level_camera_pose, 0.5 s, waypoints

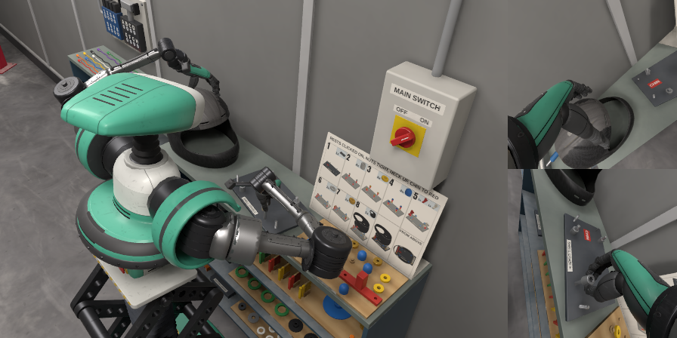R 36 1015 1087, 11 99 0, 6 0 100, 14, tips 14 32 125, 24 62 126, 6 60 125, -10 41 60, -22 41 54. L -185 784 1400, -1 100 0, -86 -1 -51, 96, tips 15 12 123, 21 -106 124, 4 -106 125, -13 -107 122, -28 -104 102. Base. Camera 1095, 0 62 78, 100 0 0
R509754522511599500506500600014t500500500i500500500m500500500r500500500l500500500 L454696600499600500414499449096t500500500i500500500m500500500r500500500l500500500 B500500500

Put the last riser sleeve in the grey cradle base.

R509756522510599500506499600000t501505499i499496499m500499500
